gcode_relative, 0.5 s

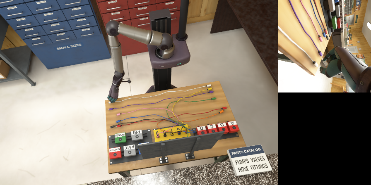R 230 -465 56, 0 -60 -80, 100 1 0, 12, tips 14 28 124, 16 66 125, 6 44 75, -10 40 66, -21 39 60. Base. Camera 1012 -174 1408, -51 -4 -86, 12 99 -12

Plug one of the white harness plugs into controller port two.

G91 G1 X-0.7 Y-7.9 Z-26.1 A-11.1 B0.2 C4.1 S11.8
